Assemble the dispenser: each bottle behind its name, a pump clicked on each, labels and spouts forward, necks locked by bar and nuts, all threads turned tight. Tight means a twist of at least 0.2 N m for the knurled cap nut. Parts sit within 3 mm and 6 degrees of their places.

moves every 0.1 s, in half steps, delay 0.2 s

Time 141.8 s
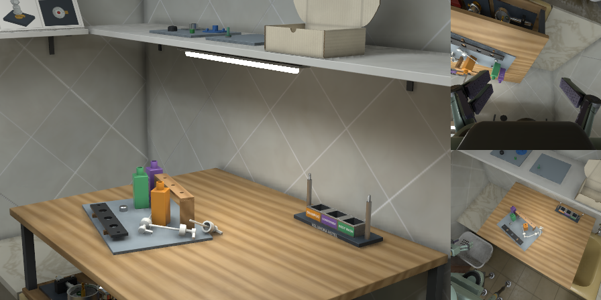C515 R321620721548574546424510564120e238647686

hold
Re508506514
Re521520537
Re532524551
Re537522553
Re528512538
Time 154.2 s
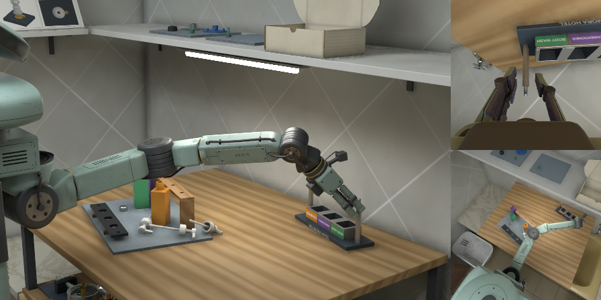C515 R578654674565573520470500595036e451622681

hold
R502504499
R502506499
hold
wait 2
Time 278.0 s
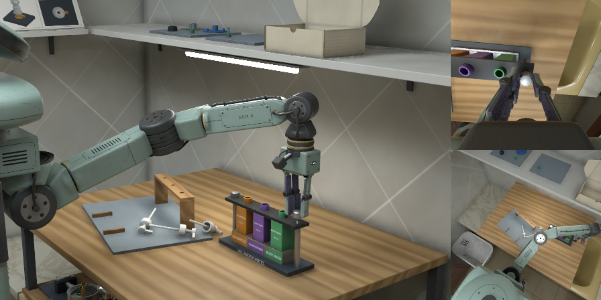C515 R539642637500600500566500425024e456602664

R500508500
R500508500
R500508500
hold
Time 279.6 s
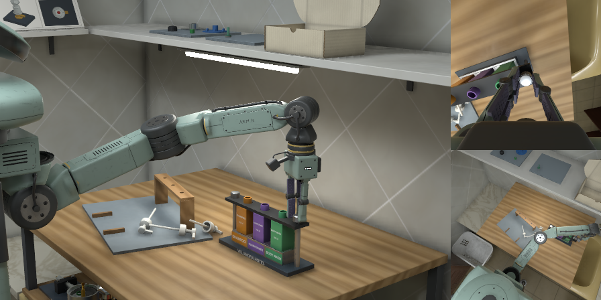C515 R540645637500600500521500402024e456604665

R499496503500606500500
R500496504500608500500
R500496504500608500500e501504502
R501496506500606500500
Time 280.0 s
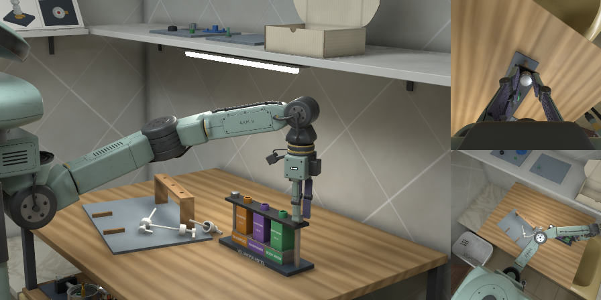C515 R540645637500600500447500415024e457606665

R501496506500604500500e500502500
R501496506500608500500
R501496506500606500500e500502500
R501496506500604500500
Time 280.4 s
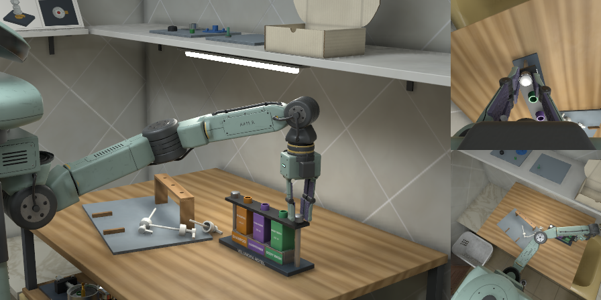C515 R539645637499600500402499478024e457607665

R501496506500606500500
R502496505500606500500e500500500
R502496504501606497500
R502496504501606497500
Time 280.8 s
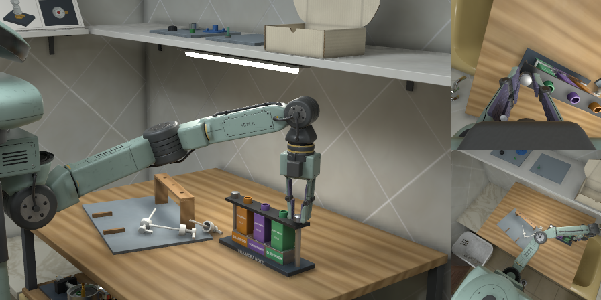C515 R539645637499600499416500554024e458609665

R502496504499606498500e500500500
R503496503499598498500
R503496501499562498500
R503496501499524498500
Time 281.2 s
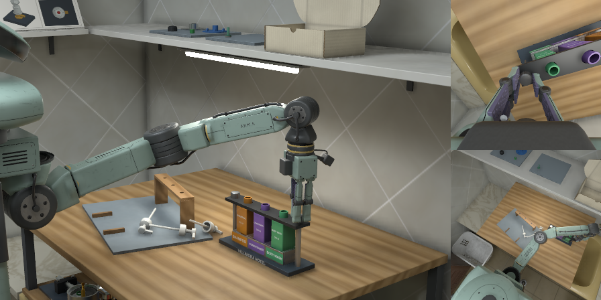C515 R539645637499600500478500598024e458609665

hold
hold
R500500500500500500500
hold
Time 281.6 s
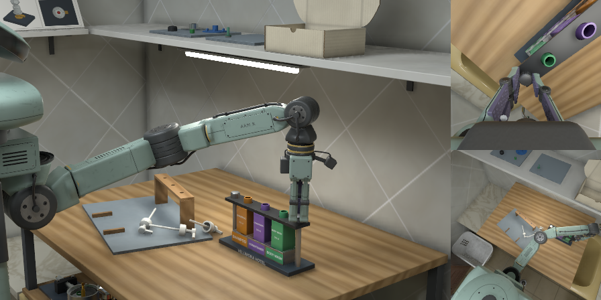C515 R539645637499600500507500600024e458610665

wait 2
R502498499501456497510
R503498501501412497508
R503498501500394500500e499494498
R500502500500394500500
R499500498500394500500e498494501
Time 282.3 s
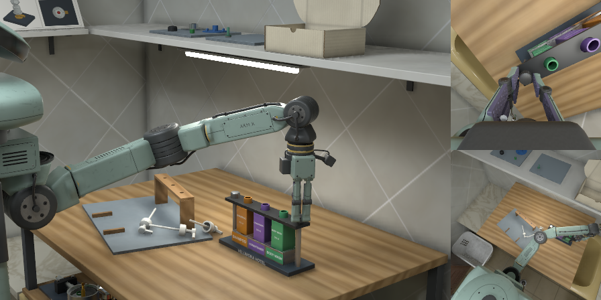C515 R540645637500600500476500597030e458610665

R500500500500392500500
R500498500500392500500e497492499
R500500500500396500500
R500500500500394500500
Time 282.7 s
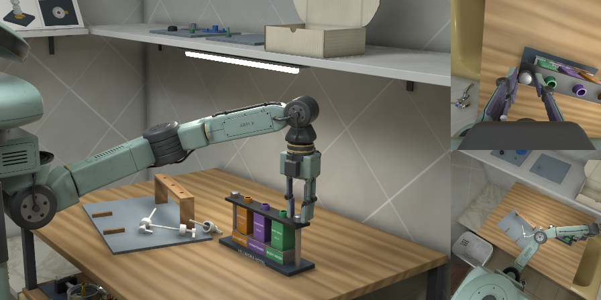C515 R540645637500600500414500551032e458609665

R500500500500392500500e499494498
R500500500501394502500
R500500500500396500500e497492499
R500500500500394500500
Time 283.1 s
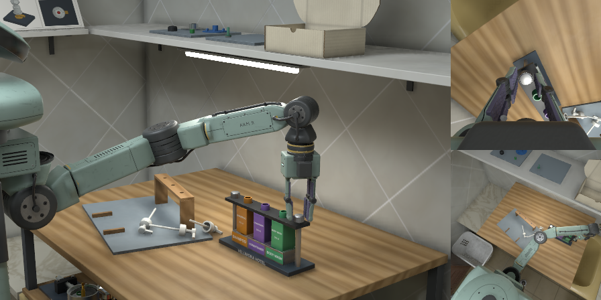C515 R540645637500600500403500476032e457608665

R500498500500394500500e498492501
R500500500500392500500
R500500500500394500500e497492499
R500502500500392500500
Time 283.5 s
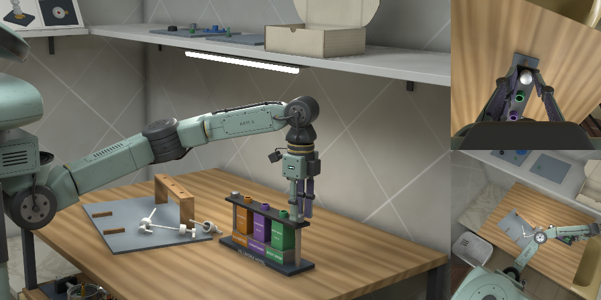C515 R540645637500600500448500415032e457606665

R500500500500394500500e497490499
R500500500500394500500
R500498500500396500500
R500500500500396500500e497492499
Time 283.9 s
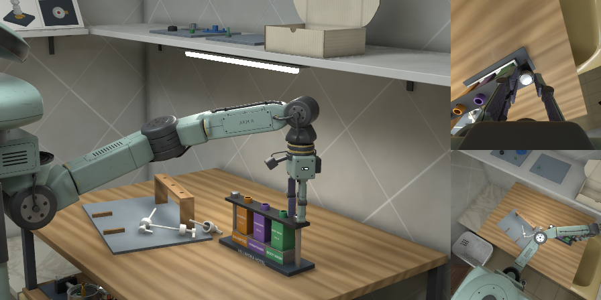C515 R540645637500600500524500403032e456605665

R500500500500394500500
R498498501500394500500
R500500500500408500482e497490497
R500500500500482500500
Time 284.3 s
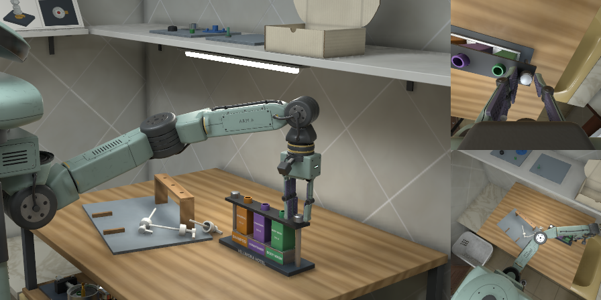C515 R540645637500600500585500447032e456603664

R500500500500560500500
R500500500500600500500e503508503
R498502501500608500500
R498502501500608500500
